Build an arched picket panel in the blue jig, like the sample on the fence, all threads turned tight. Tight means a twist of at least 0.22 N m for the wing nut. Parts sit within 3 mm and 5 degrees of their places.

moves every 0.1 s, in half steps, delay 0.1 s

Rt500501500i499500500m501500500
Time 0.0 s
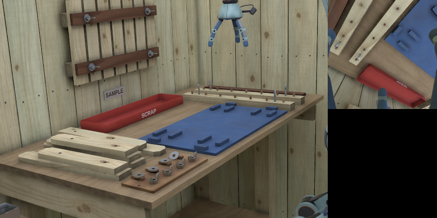C514 R559554728500600500456500410142t500418647i571541647m429541647e630474680

R502504494500508500500t500512500i490494500m510494500
R503510484500518500500
R503532482500520500500t500510499i491495499m509495499
R501562488500516500500t500507499i491495499m509495499
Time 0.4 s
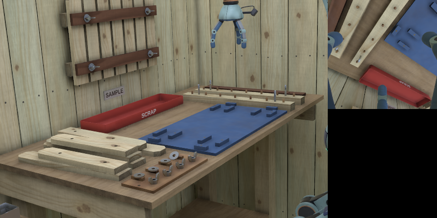C514 R560557725500600501447500415123t500430647i560535647m440535647e630474680

R500588494498510498500t500506500i490495500m510495500
R502602496498506500500t500506500i490494500m510494500
R502610496500504500500t500506500i489494500m511494500
R502606496t500507500i490494500m510494500
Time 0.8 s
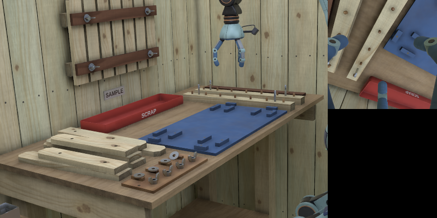C514 R560579724500600500443500418100t500438646i549528647m451528647e624477683

R502596498500502500500t500508500i496497500m504497500
R502584498t500508500i496498500m504498500
R500564500t500509500
R500548500t500500501i494497500m506497500
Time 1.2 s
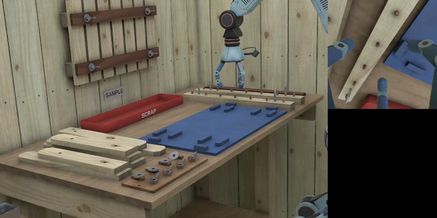C514 R560598724501600499442500419084t500448646i543525647m457525647e616481688

R500528500t500509499i483490497m517490497
R500512500t500505500i495497500m505497500
Rt500515498i489493498m511493498
Rt500498500i510505501m490505501
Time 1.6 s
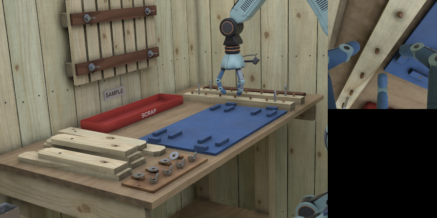C514 R560602724500600500442500419063t500456646i532519646m468519646e614482690

Ri509505501m491505501
Rt500493501
hold
hold
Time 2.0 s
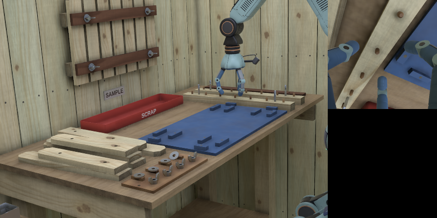C514 R560601724500600500442500419079t500452647i541524647m459524647e614482690

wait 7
R500510500
R500522500
R498530500
R496534500502500502500
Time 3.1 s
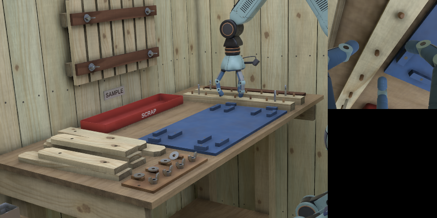C514 R560605724500600500442500419079t500452647i541524647m459524647e612484691

R498534500
R502530498500500500500
R502518498
R500506500
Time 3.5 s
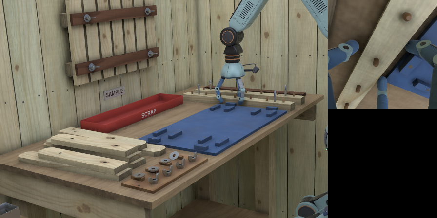C514 R560611724500600500442500419079t500452647i541524647m459524647e609486693

hold
Rt500506500i496498500m504498500
Rt500511500
Rt500505500i496498500m504498500
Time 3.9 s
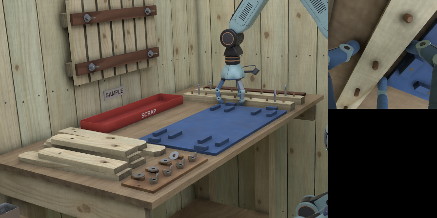C514 R559612724500600500442500419072t500457647i539522647m461522647e609486693

Rt500505500i496497500m504497500
Rt500501500i496497500m504497500
Rt500501500i496497500m504497500
Rt500506498i493496498m507496498
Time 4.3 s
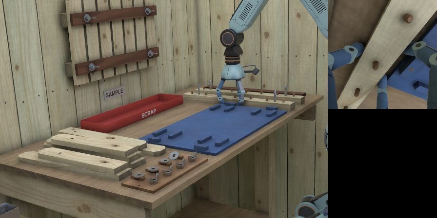C514 R559612724500600500442500419064t500460647i535519647m465519647e609486693

Rt500514496i485492495m515492495
Rt500521493i478488491m522488491
Rt500526491i475484489m525484489
Rt500526491i483484492m517484492
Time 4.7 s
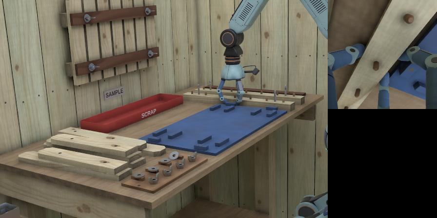C514 R559612724500600500442500419042t500463646i519517642m481517642e609486693

R500496500t500531489i488482493m512482493
R500492500t500529490i486484491m514484491
R500478500
R500460500
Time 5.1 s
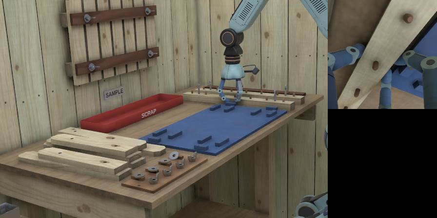C514 R559610724500600500442500419037t500463646i513517641m487517641e610485692

R500436500
R498418498500502500500
R489416487500510500500
R480426473500522500500
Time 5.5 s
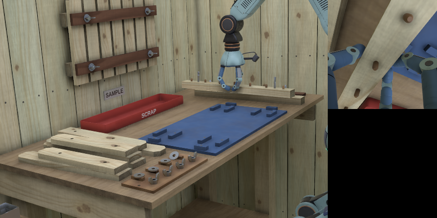C514 R559594723499600500439500421036t500463646i511517641m489517641e618480687

R473450464498530500500
R471472460498534502500
R469486460498536502500
R469494458498536502500
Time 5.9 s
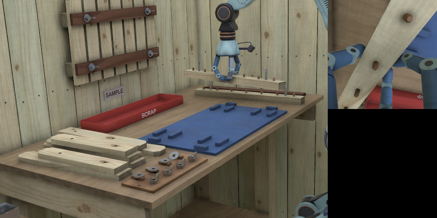C514 R552587714498600499421498438035t500463646i511517641m489517641e620478683

R469498458498536502500
R471500458498534502500
R471500458498534502500
R469498458500536502500
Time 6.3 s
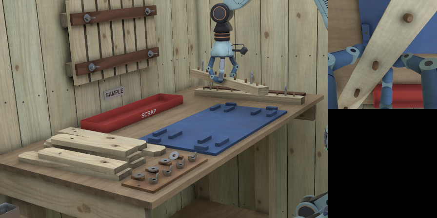C514 R546587705497600499408496461035t500463646i511517641m489517641e617479682

R469498456500536504500
R471498458500536504500
R471498458498536502500
R469498458498536502500
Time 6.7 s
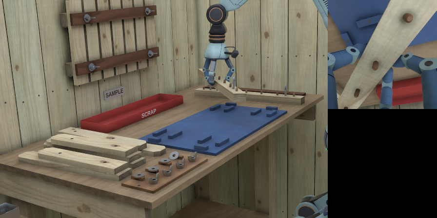C514 R539587695494600500401494489035t500463646i511517641m489517641e615480680

R469498458500534502500
R471498458500534504500
R471498456500536504500
R471498458500536502500
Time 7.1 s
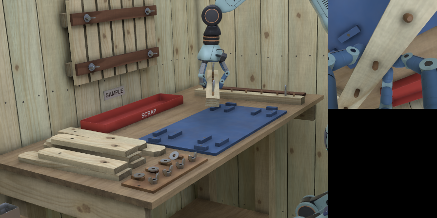C514 R532587686492600503402492515035t500463646i511517641m489517641e611481678

R469498458500536502500
R469498458502536502500
R471498456502536502500
R471500456500534504500
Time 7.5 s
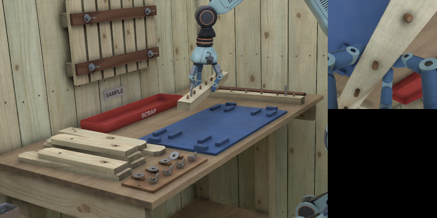C514 R525587676492600506410491542035t500463646i511517641m489517641e606484675

R466508452500530502500
R464522451500524502500
R471546458500514502500
R480562469500504500500
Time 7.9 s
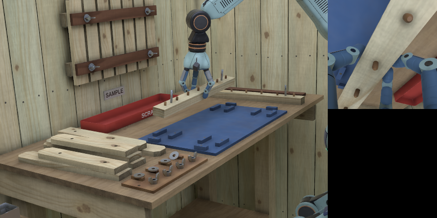C514 R518593666492599508419489557035t500463646i511517641m489517641e598489671

R489558485
R498544496
R502522500
hold
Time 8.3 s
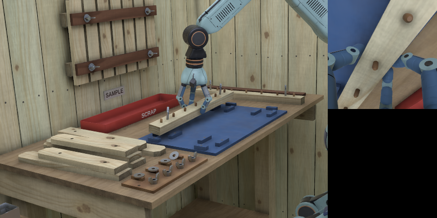C514 R517603664492599508419489557035t500463646i511517641m489517641e593493669

hold
hold
R502500502498500500500
R504504502496500498500
R506506500496500498500
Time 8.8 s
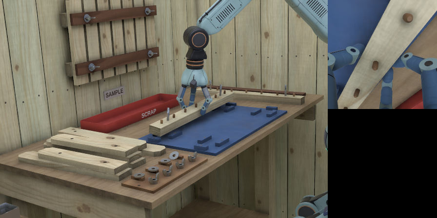C514 R517603664492599507419490557035t500463646i511517641m489517641e593493670

R504506500
R500506500
R498504496
R496502494
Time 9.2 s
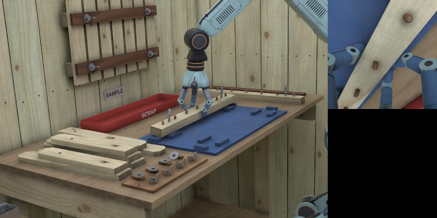C514 R517605664493600505419491558035t500463646i511517641m489517641e592494670

R498502496498500500500
R502502500
R506502498498500500500
R508502495498500500500
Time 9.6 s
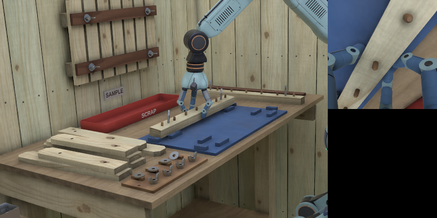C514 R517606663493600504419491558035t500463646i510517641m489517641e592494670

R504502498496500498500
R500506502495500492500
R498508504493500488500
R496510502491500489500
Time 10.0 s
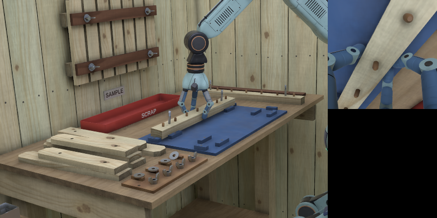C514 R518608663496600502418496558035t500463646i510517641m490517641e590496671

R496508502493500490500
R498506502496500494500
hold
hold
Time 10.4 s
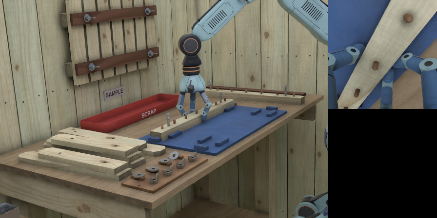C514 R517610663502600497418503558035t500463646i510517641m490517641e587498671

R500502500i490488493m510488493
Rt500522493i496492497m504492497
R500498500t500510498i508499503m492499503
R500484500t500502500i517503506m483503506
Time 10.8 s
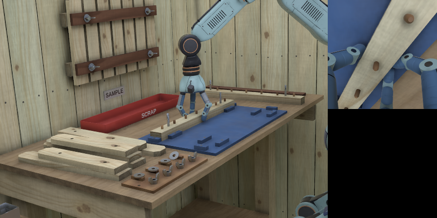C514 R517610663502600497418503558035t500464646i510518641m490518641e587499671

R500466502t500497500i522506506m478506506
R502446506500498500500t500487500i530511503m470511503
R507430514500492500500t500486500i524505501m476505501
R527430538500478500500t500491500i512500500m488500500
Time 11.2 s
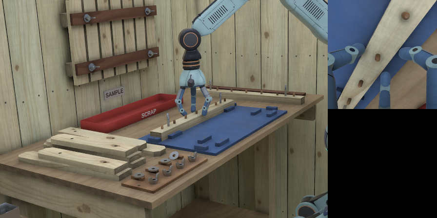C514 R518601664502600497418503557073t500456647i536526647m464526647e592494672

R547438565500462500500t500498500i502497500m498497500
R561460586500452500500t500502500
R565484593502446500500i498499500m502499500
R567498597502444500500
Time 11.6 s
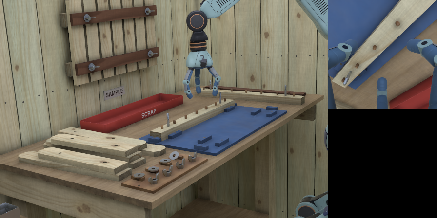C514 R528590680502600498405502530082t500451647i543524647m457524647e604485678

R572500599502444500500
R572500599502444500500
R572500599500444500500
R567500597500444500500
